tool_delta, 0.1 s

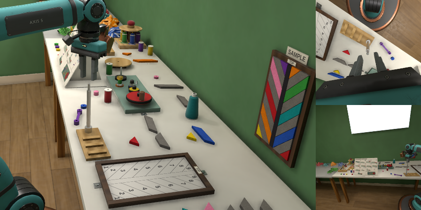R -194 465 1237, 0 100 -1, -89 0 46, 33. Base. Camera 690, 3 41 91, 100 -8 0

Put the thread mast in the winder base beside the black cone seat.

R500499512500500500500 B500500500
